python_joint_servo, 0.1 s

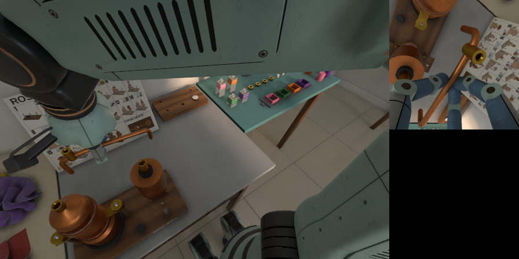R joints -45 -14 108 -18 61 50, 320 235 332, 32 11 -94, 95 -4 32, 5, tips 0 -17 147, 6 4 146, -6 4 145. Torso joints 184. Base. Camera 42 170 627, 53 -33 -78, -52 -85 0
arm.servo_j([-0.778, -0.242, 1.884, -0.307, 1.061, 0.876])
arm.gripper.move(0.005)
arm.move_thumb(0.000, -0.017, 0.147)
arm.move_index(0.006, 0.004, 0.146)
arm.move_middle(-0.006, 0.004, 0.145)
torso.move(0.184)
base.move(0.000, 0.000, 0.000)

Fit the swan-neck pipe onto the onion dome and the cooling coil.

arm.servo_j([-0.923, -0.241, 1.879, -0.360, 1.115, 1.025])
arm.gripper.move(0.000)
arm.move_thumb(0.000, -0.008, 0.142)
arm.move_index(-0.004, -0.002, 0.140)
arm.move_middle(0.003, -0.002, 0.140)
